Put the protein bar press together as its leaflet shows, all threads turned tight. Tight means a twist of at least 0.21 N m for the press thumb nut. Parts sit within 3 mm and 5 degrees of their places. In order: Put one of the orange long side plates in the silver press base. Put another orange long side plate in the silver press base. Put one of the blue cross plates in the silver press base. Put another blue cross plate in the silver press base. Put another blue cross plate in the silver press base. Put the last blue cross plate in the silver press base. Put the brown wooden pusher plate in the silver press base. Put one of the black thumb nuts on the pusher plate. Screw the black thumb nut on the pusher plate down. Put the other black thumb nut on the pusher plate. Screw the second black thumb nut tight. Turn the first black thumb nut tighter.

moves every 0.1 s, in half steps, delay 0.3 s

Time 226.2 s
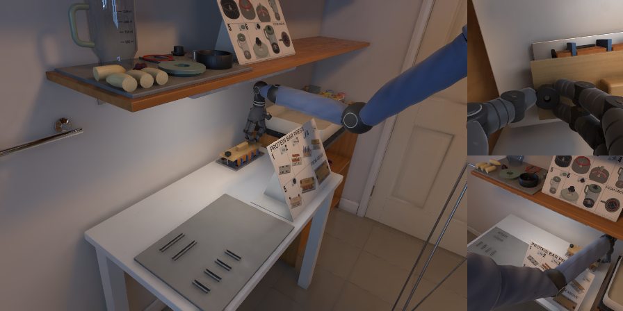C527 R538658620499600500419499442019t500479676i515520678m485520677e622586519

R499494494499622498500
R499494494500622500500
R499494494500620500500
R499494494499620498500
R498494497499620498500
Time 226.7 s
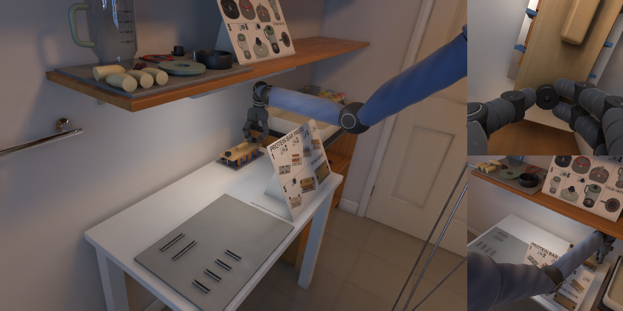C527 R538658619499600500417499555019t500479676i515520678m485520677e616584516

R498494497499622498500e432438513
R498494497499614498500
R498494497501574497500
hold
R503494496501504497500
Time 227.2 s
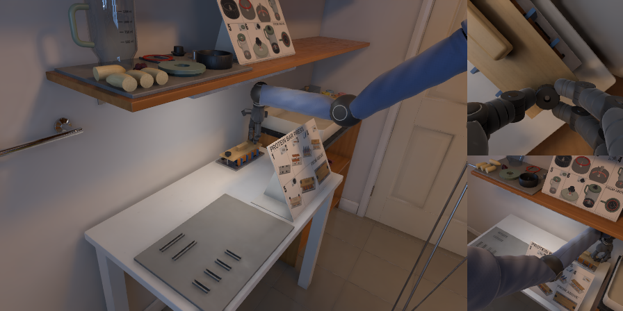C527 R537658618498600500510500599019t500479676i515520678m485520677e604574517

hold
Rt500508497i500493498m500494498
R501492497t500503499i500498499m500498499
R501490497500492500500t500499500i500501500m500501500
R503490496500452500500t500498500i500502500m500502500
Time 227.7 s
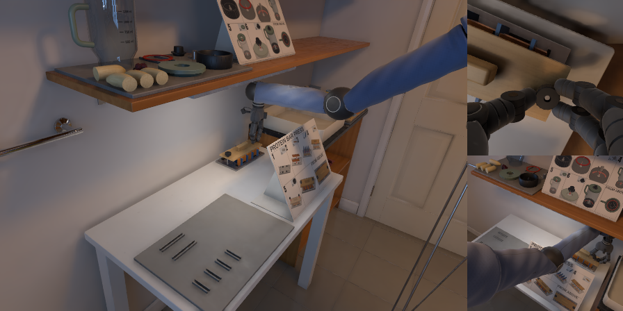C527 R537658618499600500532500595019t500479676i515520678m485520677e602572518

R503492498502408499500t500497500i500503500m500503500
R506494499502384499500t500496500i500504500m500504500
R506494499501378502500t500493500i500507500m500507500
R506494499501378502500
R504496500501380502500
